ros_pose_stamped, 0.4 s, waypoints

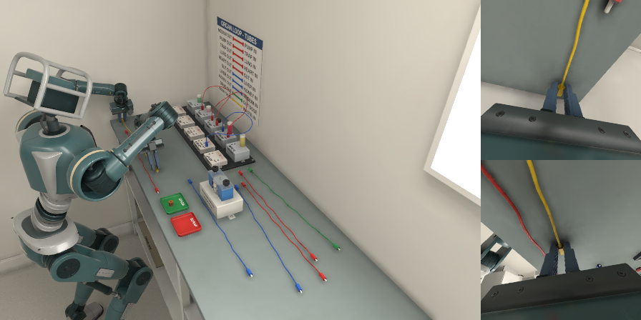R 374 -67 15, -14 -44 -89, 95 -30 0, 13. L 524 427 15, 11 34 -93, -96 29 0, 14. Base. Camera -397 -1267 973, 62 56 -55, 68 -73 2
right_pose: {position: {x: 0.3745, y: -0.0666, z: 0.0153}, orientation: {x: 0.782, y: 0.576, z: -0.191, w: 0.140}}
right_gripper: {position: 0.0133}
left_pose: {position: {x: 0.5235, y: 0.4273, z: 0.0148}, orientation: {x: -0.584, y: 0.791, z: 0.109, w: 0.147}}
left_gripper: {position: 0.0140}
base: {forward: 0.0000, left: 0.0000, turn_left: 0.000}

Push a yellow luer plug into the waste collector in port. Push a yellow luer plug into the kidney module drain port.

right_pose: {position: {x: 0.3768, y: -0.0676, z: 0.0243}, orientation: {x: 0.787, y: 0.571, z: -0.183, w: 0.143}}
right_gripper: {position: 0.0000}
left_pose: {position: {x: 0.5252, y: 0.4274, z: 0.0259}, orientation: {x: -0.589, y: 0.789, z: 0.100, w: 0.144}}
left_gripper: {position: 0.0003}
base: {forward: 0.0002, left: 0.0001, turn_left: 0.000}
